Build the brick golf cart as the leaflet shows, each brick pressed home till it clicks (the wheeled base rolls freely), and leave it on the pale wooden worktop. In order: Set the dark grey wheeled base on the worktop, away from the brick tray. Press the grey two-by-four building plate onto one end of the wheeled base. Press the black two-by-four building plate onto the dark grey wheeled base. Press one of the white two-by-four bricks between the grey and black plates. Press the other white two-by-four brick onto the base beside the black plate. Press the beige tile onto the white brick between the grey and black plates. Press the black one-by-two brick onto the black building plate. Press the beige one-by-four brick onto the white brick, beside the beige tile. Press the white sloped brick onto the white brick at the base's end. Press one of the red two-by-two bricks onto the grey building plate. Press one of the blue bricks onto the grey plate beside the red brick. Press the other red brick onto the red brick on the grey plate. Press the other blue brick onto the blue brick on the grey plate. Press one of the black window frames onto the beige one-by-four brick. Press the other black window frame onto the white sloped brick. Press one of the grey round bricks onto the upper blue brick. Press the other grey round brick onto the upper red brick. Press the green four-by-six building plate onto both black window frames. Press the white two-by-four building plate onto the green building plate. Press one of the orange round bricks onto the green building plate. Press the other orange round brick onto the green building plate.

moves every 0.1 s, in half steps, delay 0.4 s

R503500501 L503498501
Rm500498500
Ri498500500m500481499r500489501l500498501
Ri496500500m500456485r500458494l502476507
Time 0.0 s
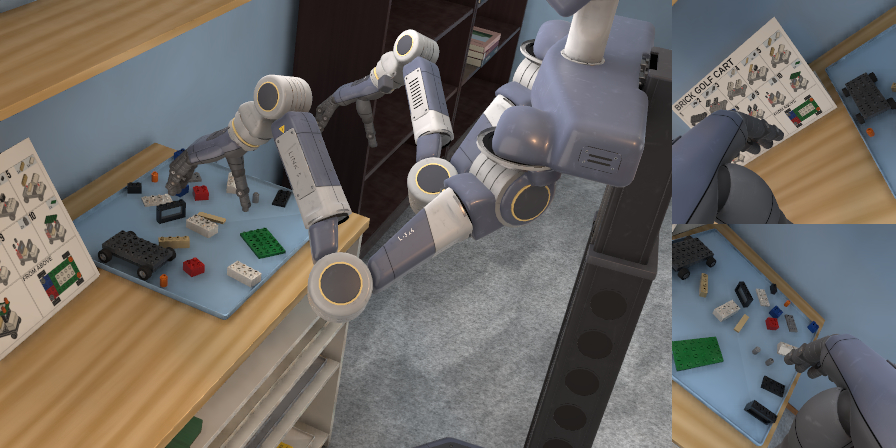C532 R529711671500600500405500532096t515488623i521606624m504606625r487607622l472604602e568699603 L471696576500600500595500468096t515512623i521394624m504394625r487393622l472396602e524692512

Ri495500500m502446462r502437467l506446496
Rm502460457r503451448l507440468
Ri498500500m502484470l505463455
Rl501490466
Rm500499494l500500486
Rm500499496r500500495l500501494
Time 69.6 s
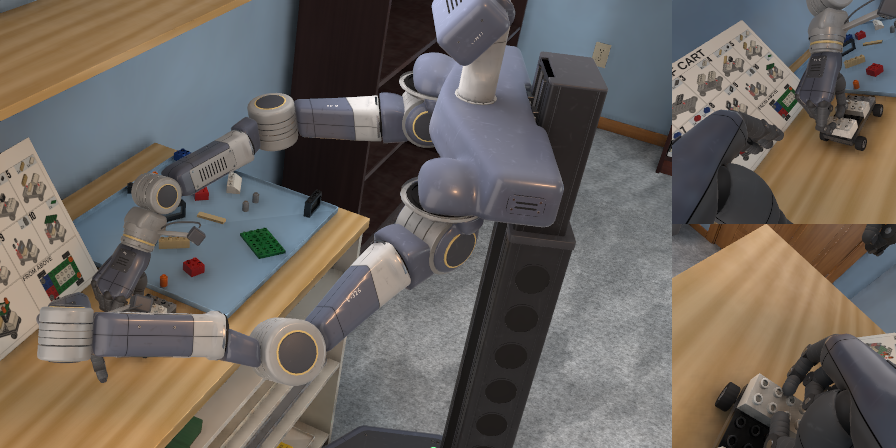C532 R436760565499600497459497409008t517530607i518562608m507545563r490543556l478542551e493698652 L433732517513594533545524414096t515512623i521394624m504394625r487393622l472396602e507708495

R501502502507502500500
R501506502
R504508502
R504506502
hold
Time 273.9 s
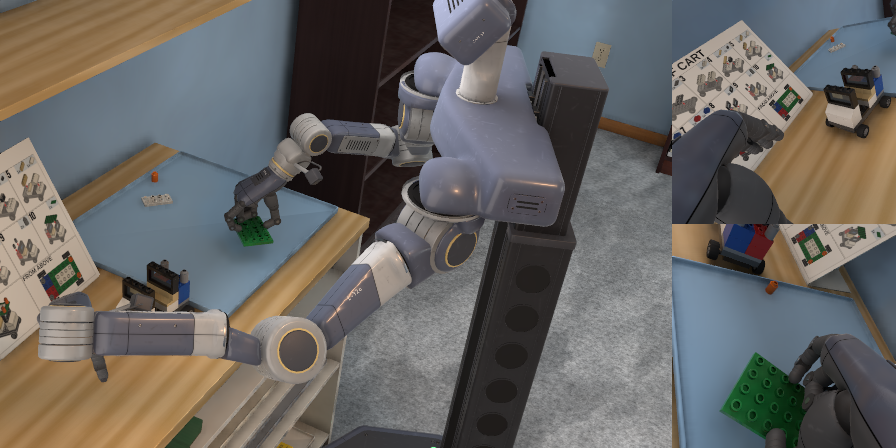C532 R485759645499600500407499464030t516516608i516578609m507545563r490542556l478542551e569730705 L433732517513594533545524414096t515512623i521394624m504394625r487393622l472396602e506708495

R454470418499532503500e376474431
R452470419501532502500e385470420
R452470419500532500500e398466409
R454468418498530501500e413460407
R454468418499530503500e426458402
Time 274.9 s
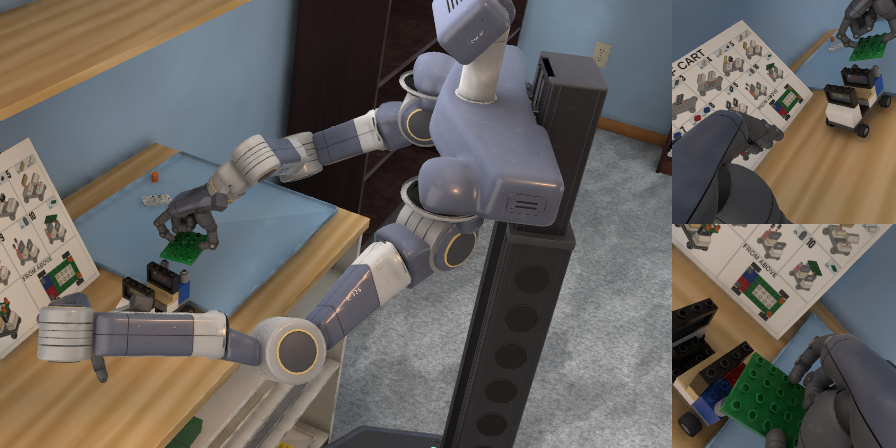C532 R458743603499600501403499524030t516516608i516578609m507545563r490543556l478542550e506723665 L433732517513594533545524414096t515512623i521394624m504394625r487393622l472396602e507708495

R480526465499516503500
R492532488
R498522501
hold
hold
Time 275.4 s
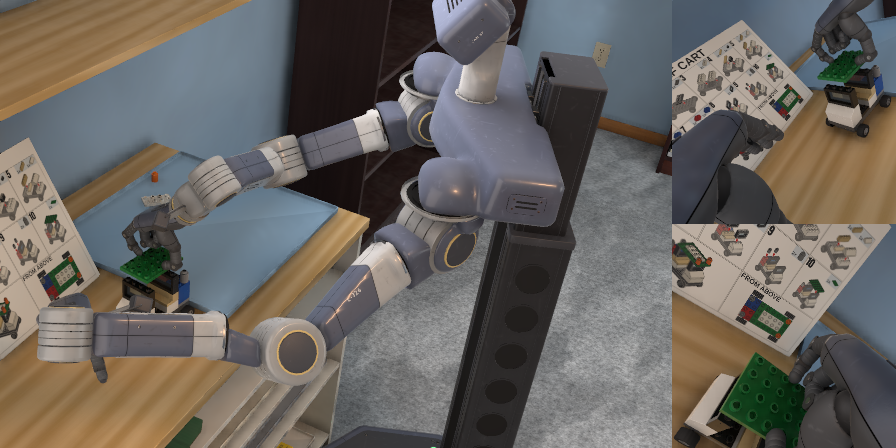C532 R445740581499600501415499552030t516516608i516578609m507545563r490543556l478542550e498712638 L433732517513594533545524414096t515512623i521394624m504394625r487393622l472396602e507708495

hold
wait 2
R501500504499498498500
R501500504499496498500
R501504504
R502508503
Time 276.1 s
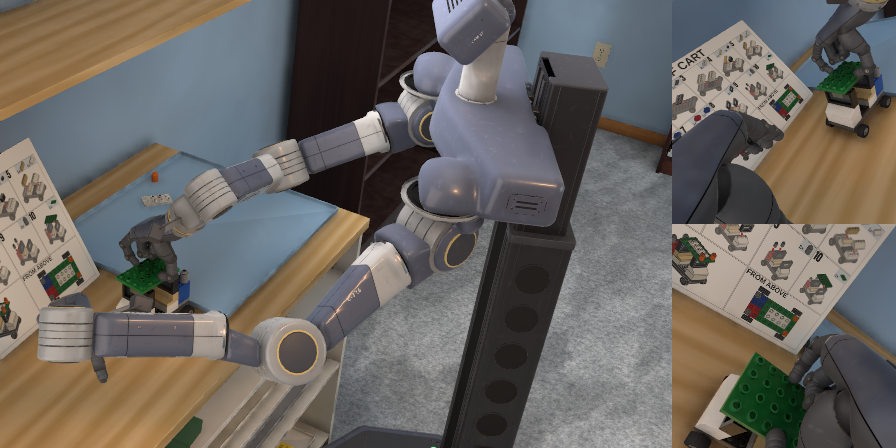C532 R444744581498600501415498553030t516516608i516578609m507545563r490543556l478542550e498713636 L433732517513594533545524414096t515512623i521394624m504394625r487393622l472396602e507708495

hold
hold
R501500502499500498500
hold
hold
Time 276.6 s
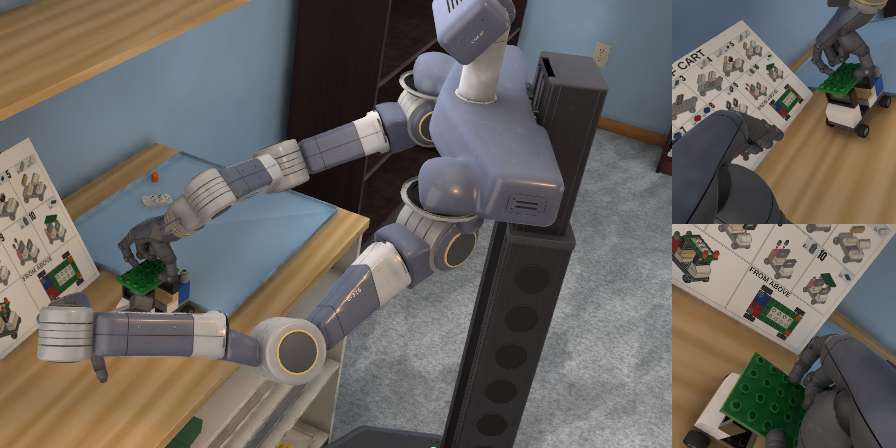C532 R444745581499600500414499551030t516516608i516578609m507545563r490543556l478542550e499714637 L433732517513594533545524414096t515512623i521394624m504394625r487393622l472396602e507708495

R504494502
R504488502
R501490502
hold
hold
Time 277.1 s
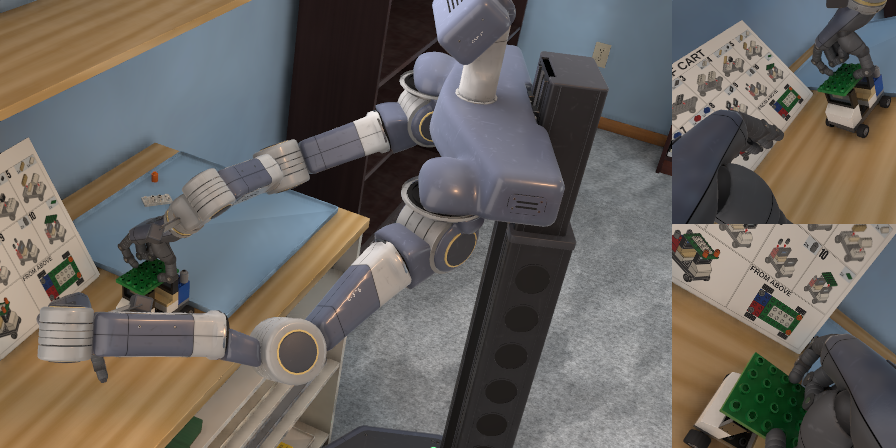C532 R443745581500600500414500551030t516516608i516578609m507545563r490543556l478542550e499714637 L433732517513594533545524414096t515512623i521394624m504394625r487393622l472396602e507708495

hold
hold
Re497494502
R501500502499500503500t500510497
R501504502
R503510501
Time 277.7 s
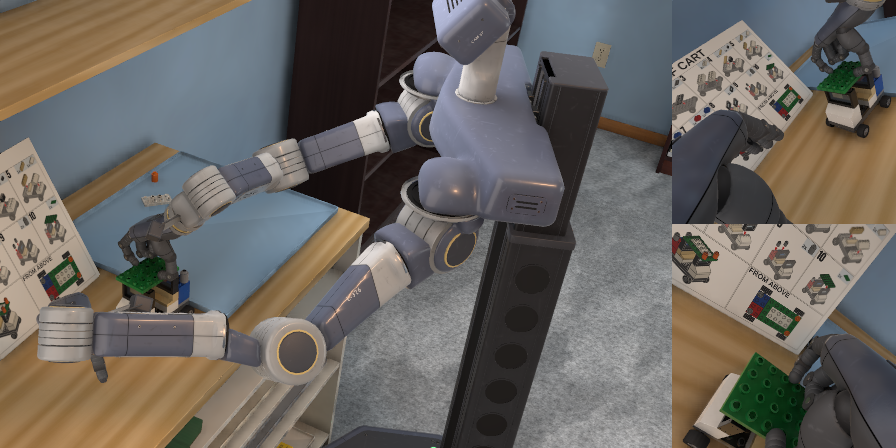C532 R444744581500600500414500551030t516516608i516578609m507545563r490543556l478542550e498713637 L433732517513594533545524414096t515512623i521394624m504394625r487393622l472396602e507708495

Rt500510497i502489496
hold
hold
hold
hold
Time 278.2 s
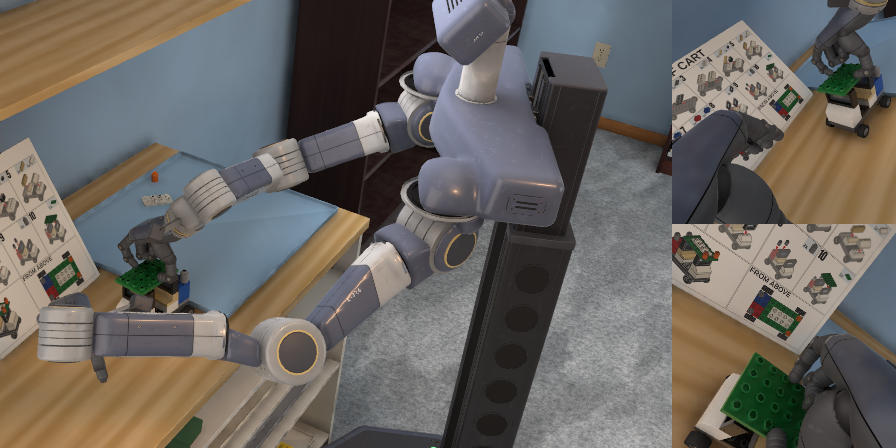C532 R443745581499600500414499551030t515517608i516578609m507545563r490543556l478542550e498714637 L433732517513594533545524414096t515512623i521394624m504394625r487393622l472396602e507708495

R502494503
R502488503
R503488501
R503494501
hold
hold
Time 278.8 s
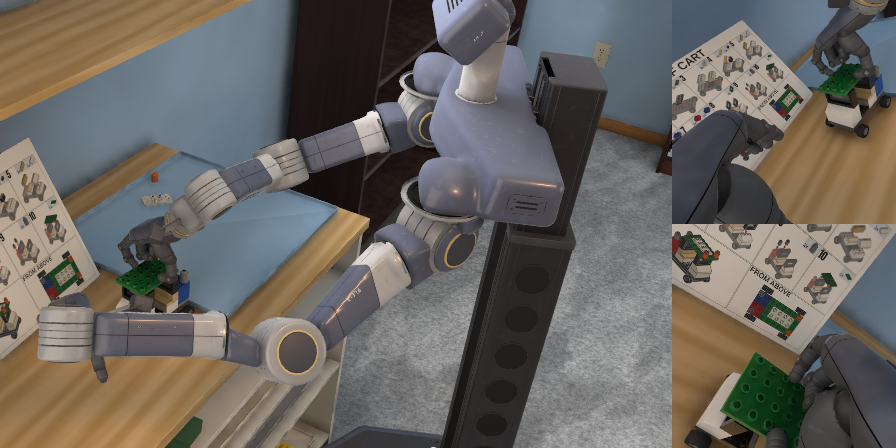C532 R443745581499600500414499551030t515517608i516578609m507545563r490543556l478542550e498714637 L433732517513594533545524414096t515512623i521394624m504394625r487393622l472396602e507708495

hold
R502502503
R501504502502500499500
R503506501
R503508501
hold
R502502503
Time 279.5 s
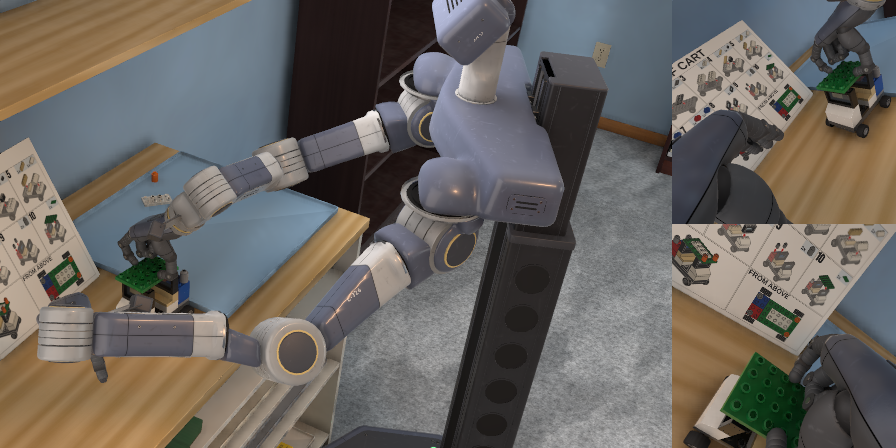C532 R443744581499600500414499551030t515517608i516578609m507545563r490543556l478542550e498713637 L433732517513594533545524414096t515512623i521394624m504394625r487393622l472396602e507708495

hold
hold
hold
R501510502t501514495i503484494l500500501
R501518502t501516495i503483494
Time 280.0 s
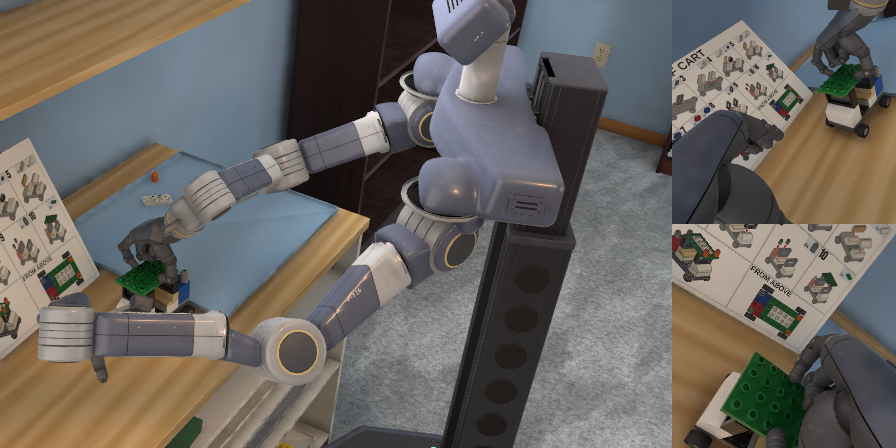C532 R444746581499600500414499551030t516517608i516578608m507545563r490543556l478542550e498714637 L433732517513594533545524414096t515512623i521394624m504394625r487393622l472396602e507708495

R502528503500502500500
R502536506l501500500
R501542504t502516496i503482494
R502546506
R501548509
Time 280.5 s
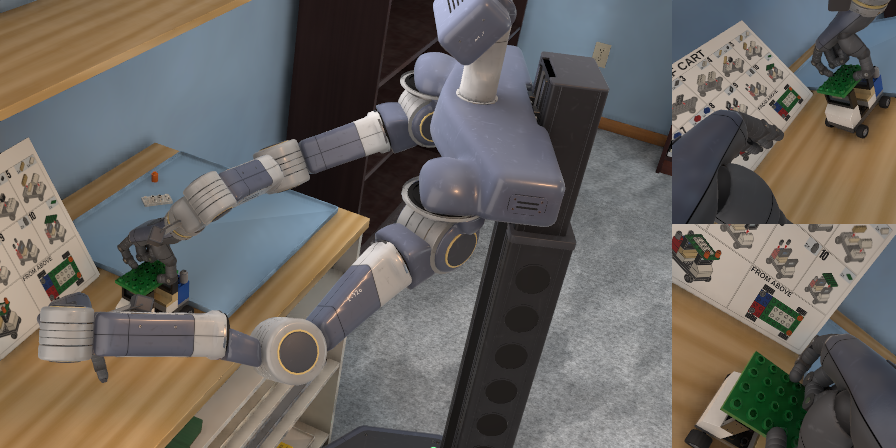C532 R444746581499600500414499551030t516518607i516579608m507545563r490543556l478542551e499714637 L433732517513594533545524414096t515512623i521394624m504394625r487393622l472396602e507708495

R501546509
R501536509
R501526509
R501518509
R503510508
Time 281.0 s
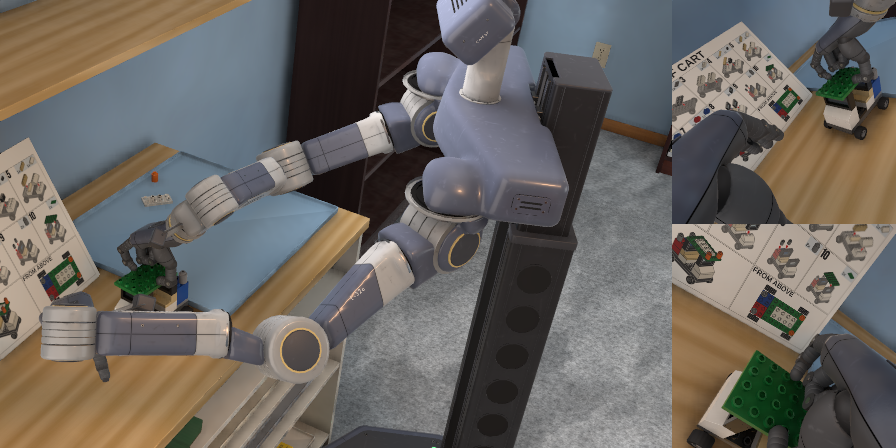C532 R443747580497600499414498552029t516519606i516580607m507545563r490543556l478542551e499715637 L434732517513594533545524414096t515512623i521394624m504394625r487393622l472396602e506708495

R503502508
R502498506
Re498492504
hold
hold
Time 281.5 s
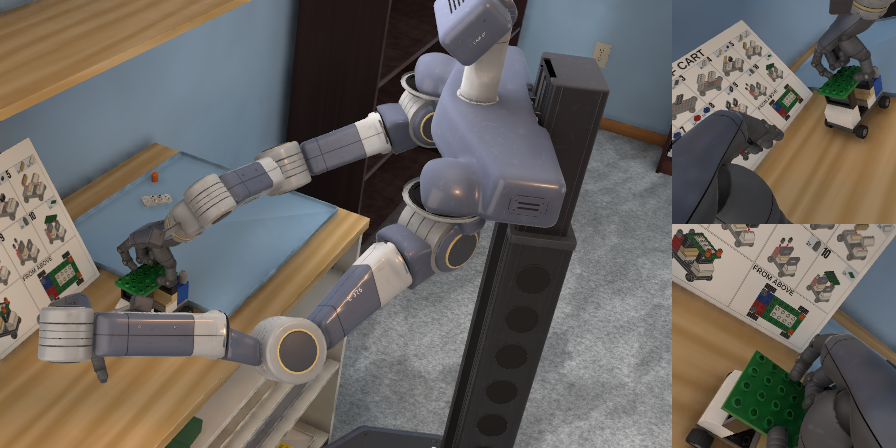C532 R444747580499600500414499552029t516518606i516580607m507545563r490543556l478542551e499715636 L433732517513594533545524414096t515512623i521394624m504394625r487393622l472396602e506708495

hold
hold
R501498502t500509498i501490497
Rt500501500i500499500
Rt500499500i500501502
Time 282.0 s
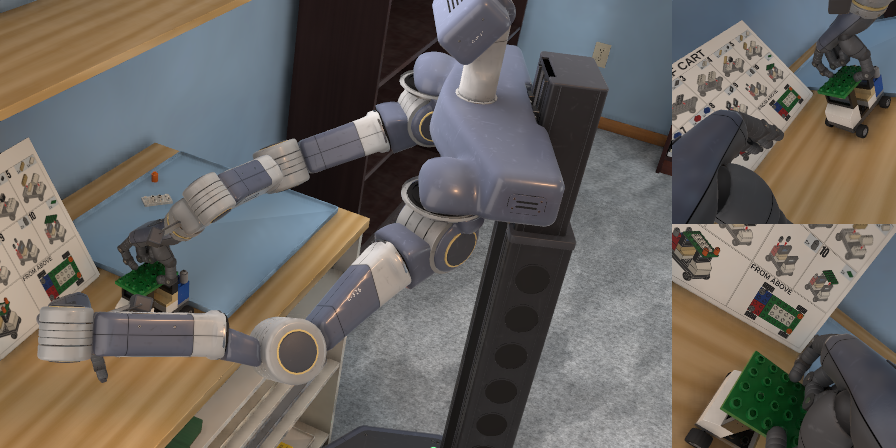C532 R444747581499600500415499552029t516518607i516579608m507545563r490543556l478542551e499714637 L433732517513594533545524414096t515512623i521394624m504394625r487393622l472396602e507708495

Rt500497502i500503505
Rt499496502i499504505
R504500502
R502500503i499504504
R501496504i500504503
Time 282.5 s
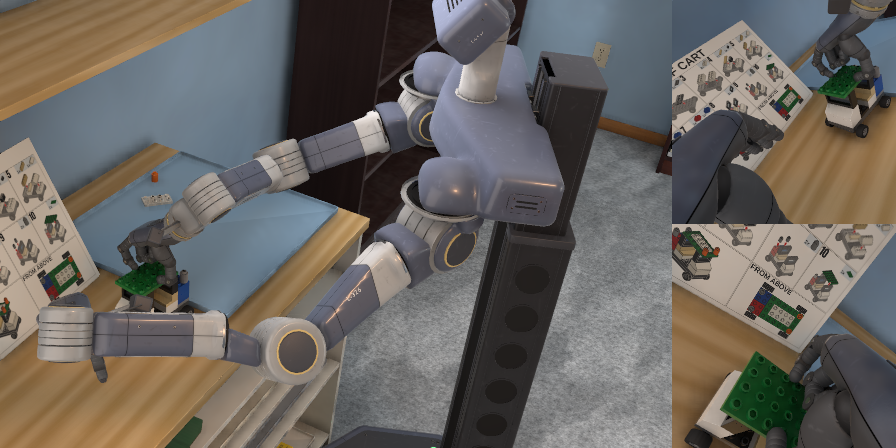C532 R443746581499600500415499552030t516517608i516579608m507545563r490543556l478542551e498714637 L433732517513594533545524414096t515512623i521394624m504394625r487393622l472396602e507708495

R502488503i500505502
R502478503i500504501
R503474501t500499502i500498498m500499505r500498504l501498503
R503484501i500497497m500498507r500499504l500499503
R503494501t500499501m500498507r500498507l501498505
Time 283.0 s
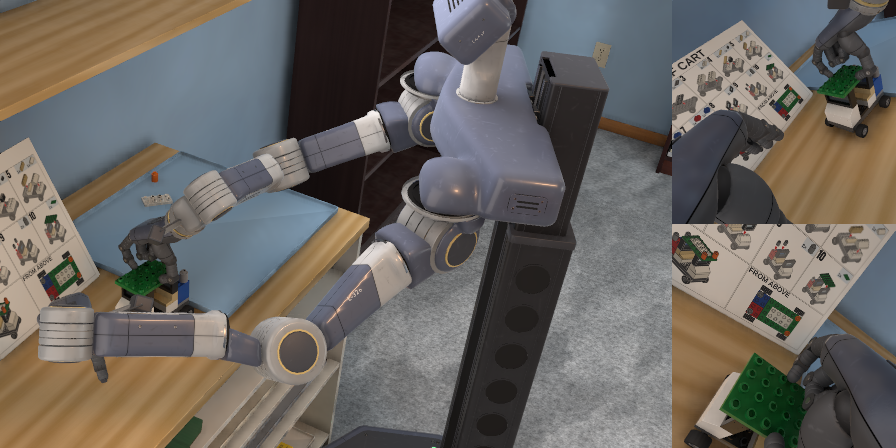C532 R443745581499600501415499552035t515514609i515581614m507545563r490543556l478542551e498713637 L433732517513594533545524414096t515512623i521394624m504394625r487393622l472396602e507708495

Rm500500506l500499503
Rm500500504r500500503
R503494508t501506496i501492496m500500503r500500503l500499504
R502484518500502500500t502512495i501488496
R501486538500506500500i501489497l501500502
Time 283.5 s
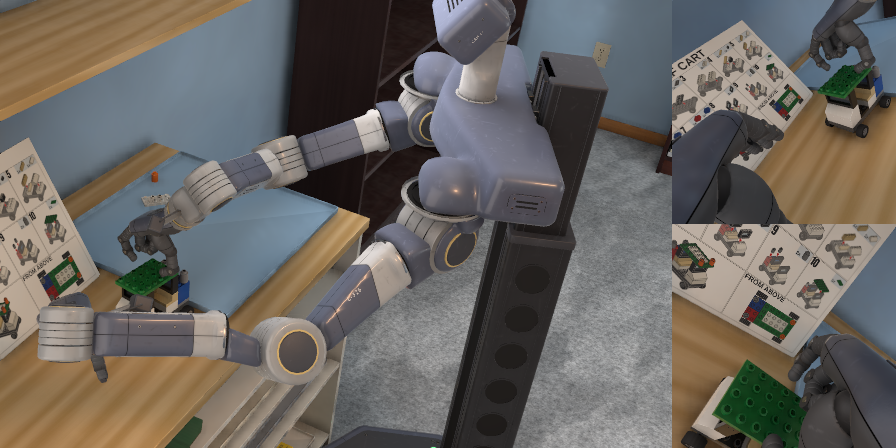C532 R443741581499600500415499552035t515513611i516582612m507544568r490541560l478541554e498711636 L433732517513594533545524414096t515512623i521394624m504394625r487393622l472396602e507708495

R500504569500510500500t501505498i501494499
R499520594500514500500t500500499i500496500e508526567
R499526601500516500500t500499500i500498500e514528572
R499526604500516500500t500500501e519528569
R497526605501516502500t500503501
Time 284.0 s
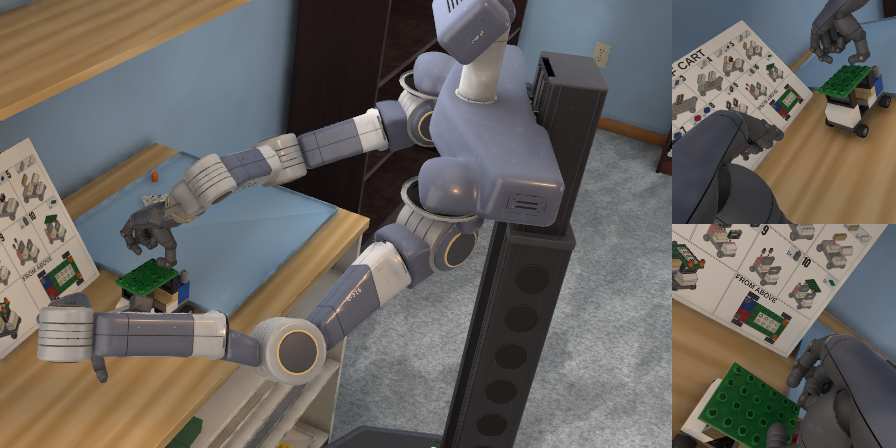C532 R443739585499600500416499554020t517522607i517571608m507543574r490540566l478539560e497711639 L433732517513594533545524414096t515512623i521394624m504394625r487393622l472396602e507708495

R496526603501516502500t500501500i500498499
R493526603500516500500t500506498i501493497m500500498r500500498l500500499
R491526604500516500500t500502499i500498499m499500500r500500501l500500501e528516553
R490524602500518500500i500502501m500500501r500500501l500500501e527512552
R490526602500518500500e527510545
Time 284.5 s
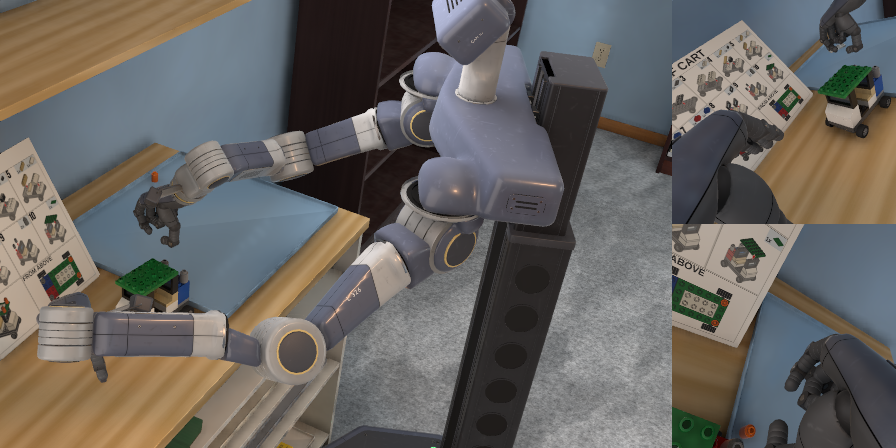C532 R442746613499600501425499566016t517524607i517567608m507543574r490540566l479539559e502720659 L433732517513594533545524414096t515512623i521394624m504394625r487393622l472396602e507708495

R488526601503516501500
R486526603503516501500
R484526604500516500500t501500501
R483526602500516500500e518500531
R482524600501516502500e513494527
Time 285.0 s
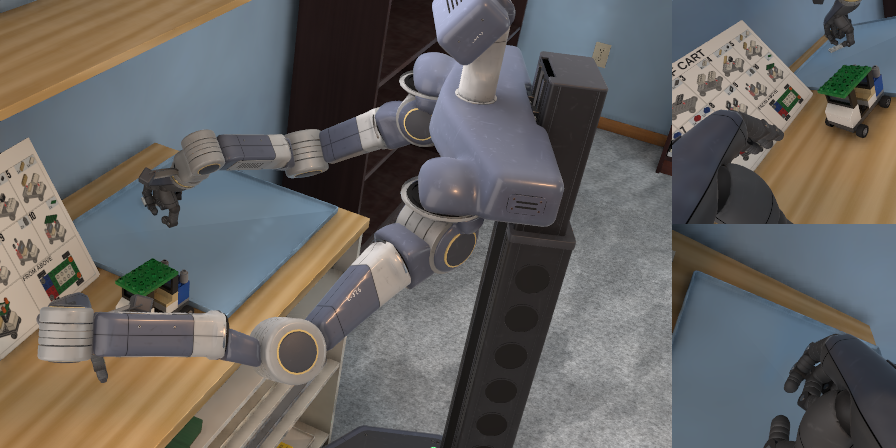C532 R440753641499600500436499577013t517527606i518566607m506543574r490540566l478539560e511725674 L433732517513594533545524414096t515512623i521394624m504394625r487393622l472396602e507708495

R481524599501516502500e510494519
R481522596501516502500e505492516
R485520584501514502500
R489514560501510502500
R495508537501506502500
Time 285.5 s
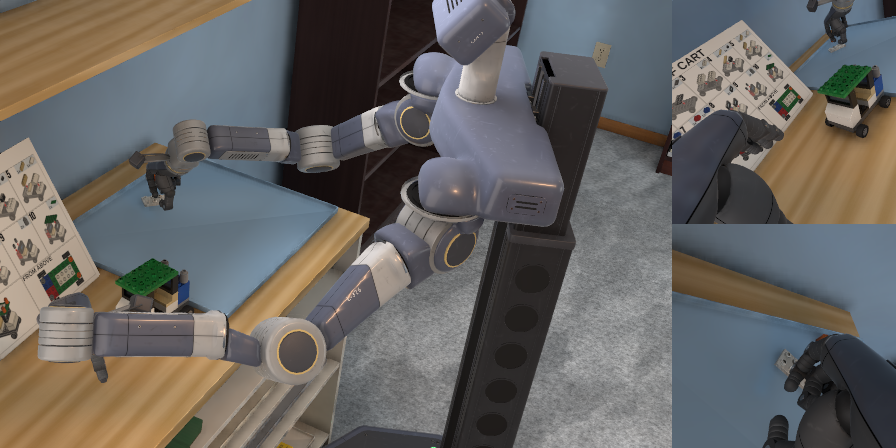C532 R434761670499600502449498586013t518527607i518567608m507543574r490540566l478539560e517726683 L433732517513594533545524414096t515512623i521394624m504394625r487393622l472396602e507708495

R500502514
hold
R502498499500500500500
hold
hold
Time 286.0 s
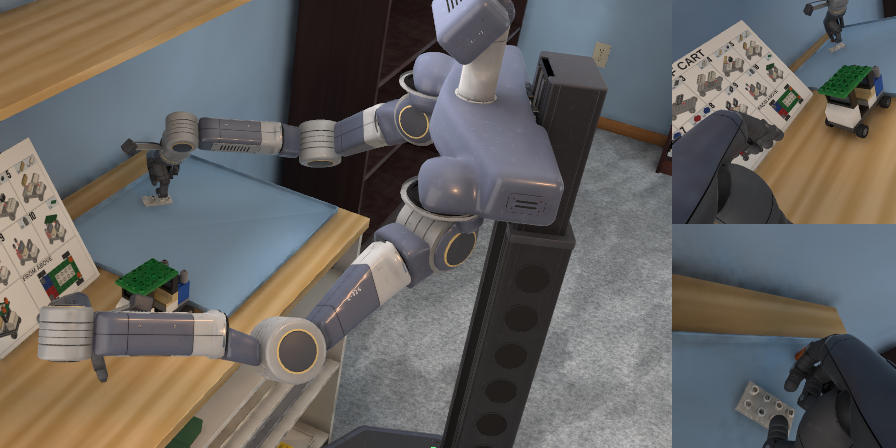C532 R430766689499600502459498591013t518527607i518567608m507543574r490540566l478539560e518725686 L433732517513594533545524414096t515512623i521394624m504394625r487393622l472396602e507708495

hold
R504514499
R504528499
R503532501
R502526499
R502516499
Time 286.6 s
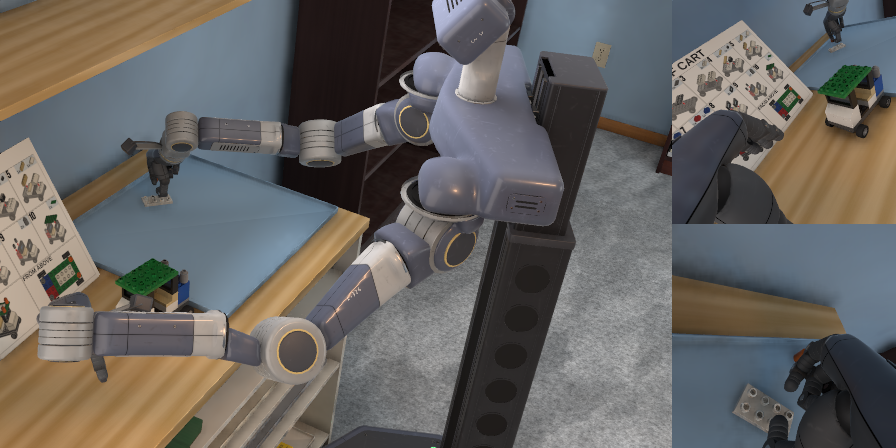C532 R430766689499600502459497591013t518527607i518567608m507543574r490540566l478539560e518725686 L433732517513594533545524414096t515512623i521394624m504394625r487393622l472396602e507708495

hold
hold
hold
Rt500505500i500495500
hold
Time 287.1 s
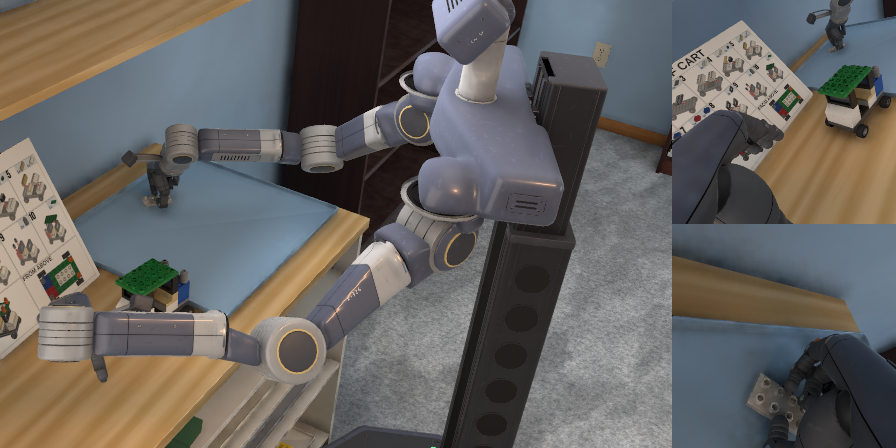C532 R430773689499600502459497591013t517527606i518567608m507543574r490540566l478539560e519727684 L433732517513594533545524414096t515512623i521394624m504394625r487393622l472396602e507708495

Ri500495500
R503500501t500501500i500500501
Rt500501499i500497499m500500499r500500499l500500499
Rt500504497i501494497m500500497r500500497l501500497
Rt501506496i502492495
Rt501505498i501493497m500500497r500500497l501501497
Rm500500497r500500497l501500497
Rt501506497i501493497m500500497r500500497l501500498
Rt501508497i502491496m500500497r500500497l500500498
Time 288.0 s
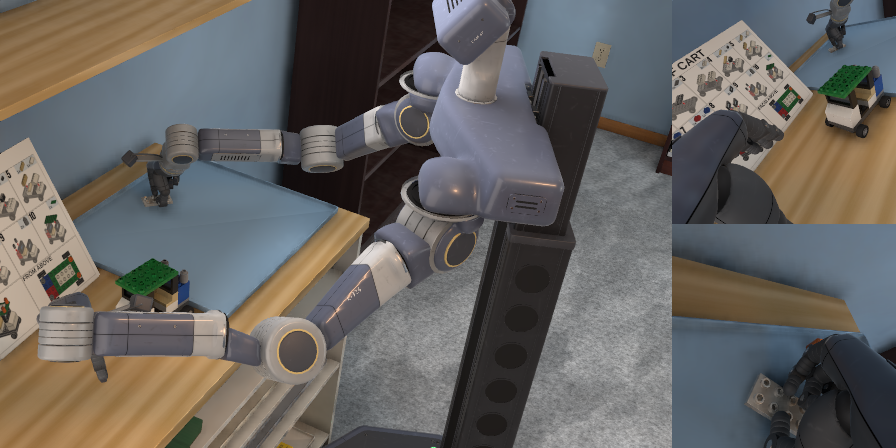C532 R431773689499600502459497591007t517530606i518563608m507543573r490540565l478539559e519727684 L433732517513594533545524414096t515512623i521394624m504394625r487393622l472396602e507708495

Rm500500497r500501497l500500498
Ri502490496m500500497l500500498
R503496501m500500497r500501497l500501498
R503490501
R503480498t501508496m500501498r500501498l500501499
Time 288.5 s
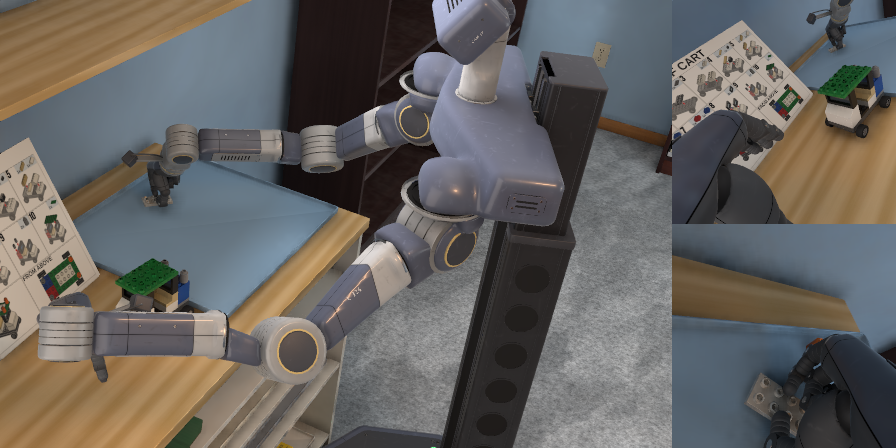C532 R431773689499600502459498591007t517531606i518563608m507543569r490540561l479539555e519727684 L433732517513594533545524414096t515512623i521394624m504394625r487393622l472396602e507708495

R503470493
R505466475500496500500t501506497i501494497r499501499l500501499e492488503
R508466442500490500500t500503498i500496498m500501499r499501499e491492497
R512468420500486500500m500501500r500501500e488498486
R514470407500486500500m500500501l501500501e484500479
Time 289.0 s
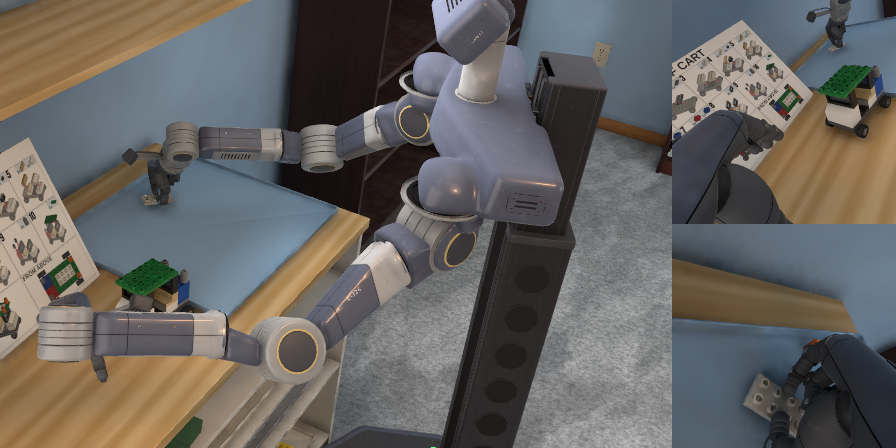C532 R431771689499600502459498591007t518531607i518562608m507544564r490541557l478541552e519727685 L433732517513594533545524414096t515512623i521394624m504394625r487393622l472396602e507708495

R514472405500486500500r500500501
R512472406500484500500
R512472406499484498500
R512472406499486498500e472488468
R514472405500486500500e471486466
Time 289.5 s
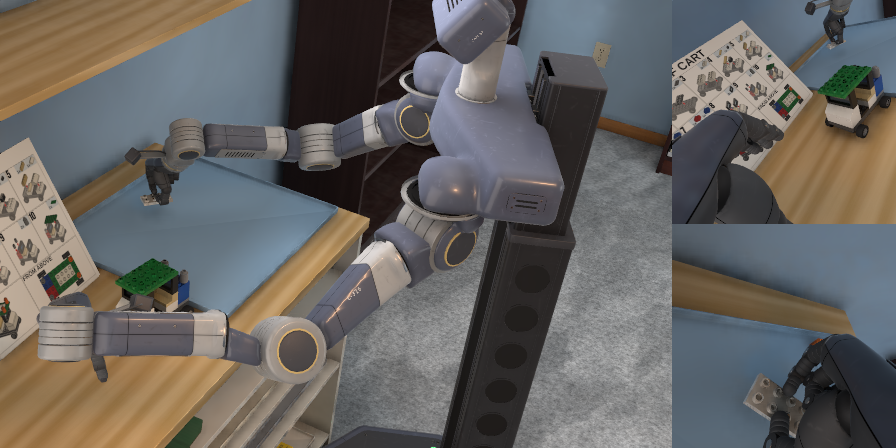C532 R433762672498600502451497587008t518531607i518562608m507545563r490543556l478542551e517726683 L433732517513594533545524414096t515512623i521394624m504394625r487393622l472396602e507708495

R514472405500484500500e472486461
R514472405499484498500e472486457
R514472407499486498500e471484452
R512474406500486500500e472482449
R512472406498484501500e473480448
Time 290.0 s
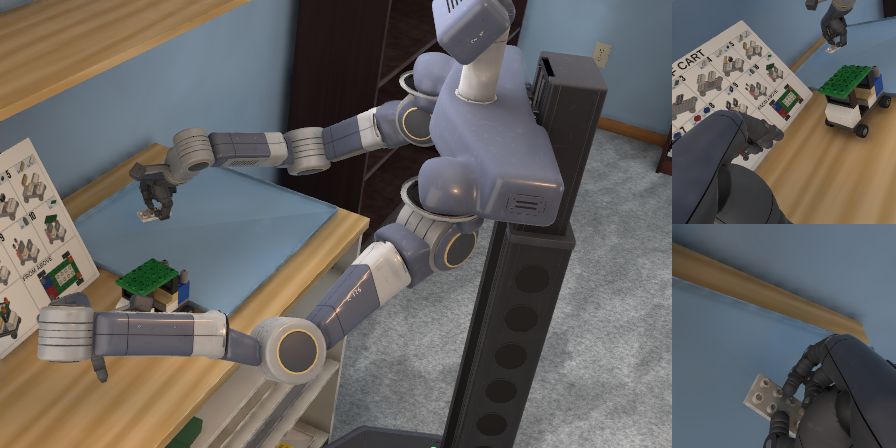C532 R436755648498600502440497580008t518531607i518562608m507545564r490542557l479542552e510724674 L433732517513594533545524414096t515512623i521394624m504394625r487393622l472396602e507708495

R514472407498484501500e475478444
R514472407500484500500e478476440
R515472406499484498500e480474437
R515472406499486498500e483474434
R512476409498486501500e488474434
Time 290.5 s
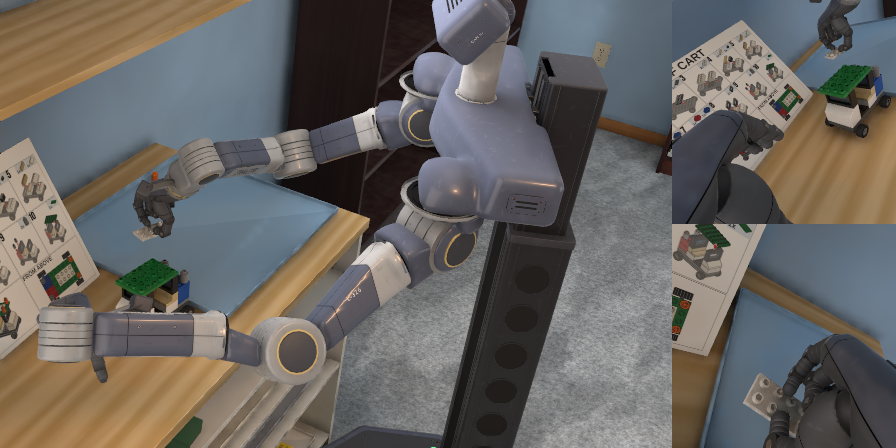C532 R439747618498600502427497569008t518531607i518562608m507545564r490542557l479542552e502720661 L433732517513594533545524414096t515512623i521394624m504394625r487393622l472396602e507708495

R512484413498486501500e493478438
R511498436500488500500
R507518467
R503522491498498501500
R502512499
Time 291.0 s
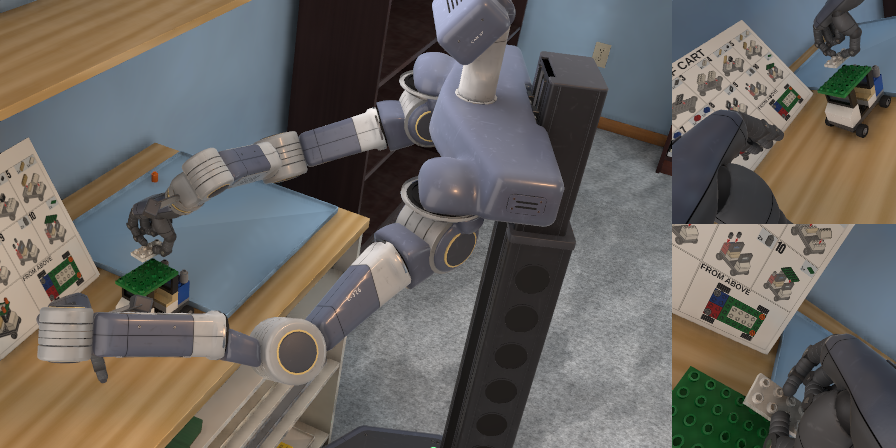C532 R443740591499600501418498558008t518531607i518562608m507545564r490542557l479542552e497713643 L433732517513594533545524414096t515512623i521394624m504394625r487393622l472396602e507708495

hold
hold
hold
R502500503
hold
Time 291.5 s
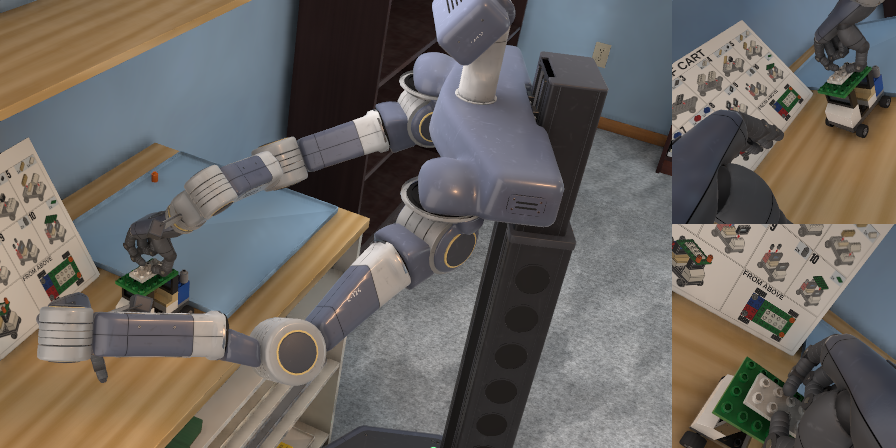C532 R444743582498600501415498553008t518531607i518562608m507545564r490542557l479542552e498712637 L433732517513594533545524414096t515512623i521394624m504394625r487393622l472396602e507708495

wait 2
R501500502500498500500
R499502503500496500500
R501506504
R502508503
R501504502
Rt500504498i501495497
